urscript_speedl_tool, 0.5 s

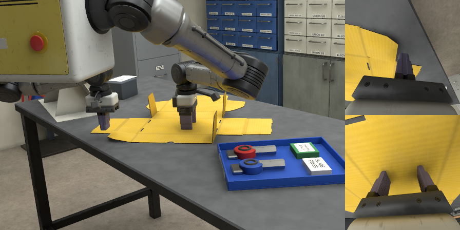R 22 469 1488, 0 100 0, -21 0 -98, 66. L -251 440 1425, 0 100 0, -98 0 21, 0. Base. Camera 484, -2 28 96, 100 7 0

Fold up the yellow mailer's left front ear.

speedl(in_tool([-0.003, 0.000, 0.004, 0.00, 0.00, 0.00]), a=5) # right
rq_move(76) # right
speedl(in_tool([-0.004, 0.002, 0.047, 0.00, 0.00, 0.00]), a=5) # left
rq_move(252) # left
set_base([0.000, 0.000, 0.000])
